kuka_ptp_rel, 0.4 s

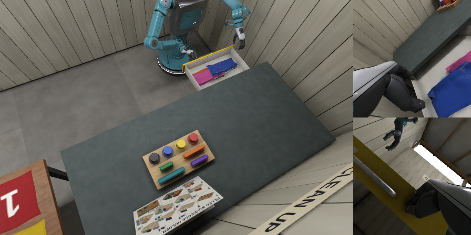R joints 63 44 -112 120 -62 -88 111, 494 -136 717, 82 11 -57, 56 8 82, 0, tips 15 40 124, 21 50 125, 4 46 123. L joints 80 31 -48 110 37 -100 52, 615 155 889, 8 0 -100, -100 0 -8, 57, tips 15 -11 124, 21 -83 125, 4 -83 126. Torso joints 142. Base. Camera 1374 -871 2016, -34 24 -91, 48 88 6

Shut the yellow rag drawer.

R: PTP_REL {A1 1.42, A2 -0.83, A3 2.31, A4 -4.19, A5 1.72, A6 3.68, A7 2.56}
R: GRIP(0.4)
L: GRIP(57.6)
